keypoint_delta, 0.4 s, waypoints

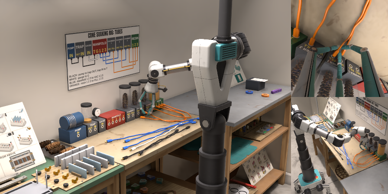R 9 752 2365, -16 98 11, -57 0 -82, 17, tips 0 -14 199, 12 7 199, -14 8 200. Base. Camera 1634, 0 26 96, 100 0 0

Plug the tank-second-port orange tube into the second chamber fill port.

R500499500490499485509499513t500506500i494496500m500500500
